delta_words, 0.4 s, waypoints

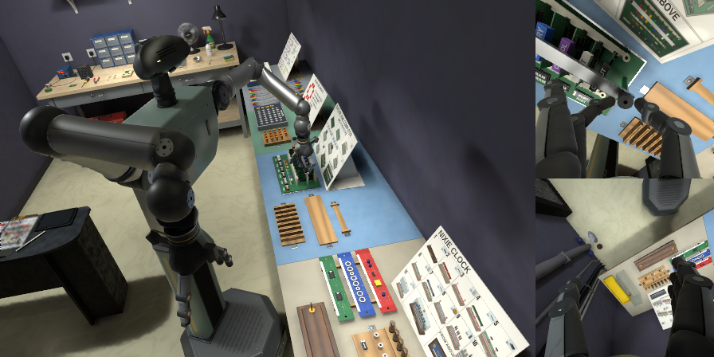R -211 603 473, 0 100 0, 34 0 94, 126, tips 0 -75 145, 23 74 147, 0 74 147, -23 74 147. L 51 1059 1491, 1 100 0, 60 -1 -80, 27, tips 0 23 144, 23 -90 139, 0 -21 146, -23 -90 139. Base. Camera 1188, -8 59 80, 99 13 0

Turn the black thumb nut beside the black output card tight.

R right 0 tipaway 0 L left 1 near 1 tipnear 1 ccw 50 open 2t500501501i500489491m500499501r500488491 B500500500
